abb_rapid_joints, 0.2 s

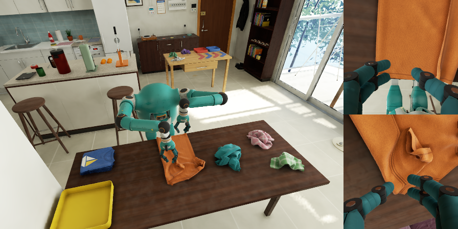R joints 129 39 -75 70 91 -88 -14, 634 -8 103, 19 6 -98, 26 96 11, 20, tips 0 -19 145, 12 18 146, -12 18 146. L joints 122 73 -64 127 -70 91 -2, 396 128 114, -1 -8 -100, 7 -99 8, 32, tips 0 25 145, 12 -24 146, -12 -24 146. Torso joints 313. Base. Camera 1355 -108 959, -81 14 -58, 20 98 -5
T_ROB_R: MoveAbsJ [128.7,39.2,-75.3,70.2,91.2,-87.9,-14.4], vmax, fine, tool0;
T_ROB_R: g_MoveTo 19.9;
T_ROB_R: Set_thumb [0.0,-19.1,145.4];
T_ROB_R: Set_index [11.5,18.1,146.3];
T_ROB_R: Set_middle [-11.5,17.7,146.3];
T_ROB_L: MoveAbsJ [122.2,72.7,-63.9,127.2,-69.8,91.5,-1.5], vmax, fine, tool0;
T_ROB_L: g_MoveTo 32.0;
T_ROB_L: Set_thumb [0.0,25.1,144.9];
T_ROB_L: Set_index [11.5,-23.8,146.4];
T_ROB_L: Set_middle [-11.5,-24.1,146.4];
Set_torso [312.5];
Set_base [0.0,0.0,0.0];

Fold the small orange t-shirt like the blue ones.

T_ROB_R: MoveAbsJ [125.6,42.3,-72.5,70.2,93.7,-85.4,-23.9], vmax, fine, tool0;
T_ROB_R: g_MoveTo 20.2;
T_ROB_R: Set_thumb [0.0,-19.2,145.0];
T_ROB_R: Set_index [11.5,19.0,146.3];
T_ROB_R: Set_middle [-11.5,17.8,146.2];
T_ROB_L: MoveAbsJ [123.4,74.2,-65.7,123.4,-70.4,96.6,-5.1], vmax, fine, tool0;
T_ROB_L: g_MoveTo 32.3;
T_ROB_L: Set_thumb [0.0,25.2,144.9];
T_ROB_L: Set_index [11.5,-24.4,146.4];
T_ROB_L: Set_middle [-11.5,-24.2,146.3];
Set_base [0.0,0.2,0.0];
